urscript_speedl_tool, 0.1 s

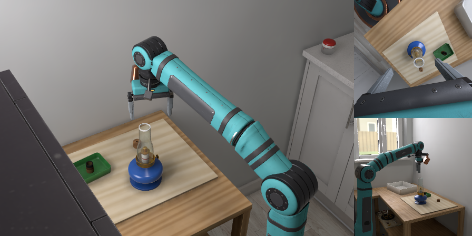R -58 1040 1299, 0 100 0, -98 0 -20, 110. Camera 1374, 2 63 77, 100 -2 0

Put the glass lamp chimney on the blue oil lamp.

halt
